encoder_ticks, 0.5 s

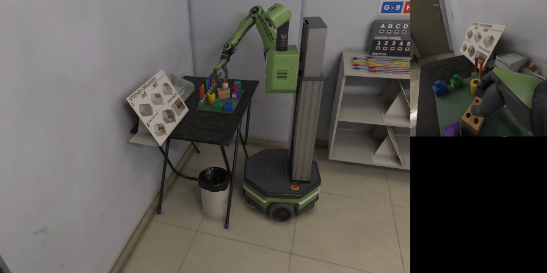R joints -25 128 128 18 132, 396 -171 830, -27 43 -86, 86 52 -1, 29, tips 15 25 124, 24 69 126, 6 69 126, -10 40 66. Torso joints 458. Base. Camera 190 1776 1628, 15 -83 -53, -99 -14 -6
1765,3500,3501,2253,3553,29,15,25,124,24,69,126,6,69,126,-10,40,66,458,0,0,2048

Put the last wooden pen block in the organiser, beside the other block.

1719,3468,3529,2154,3547,29,15,24,124,24,69,126,6,68,125,-10,40,66,458,0,0,2048
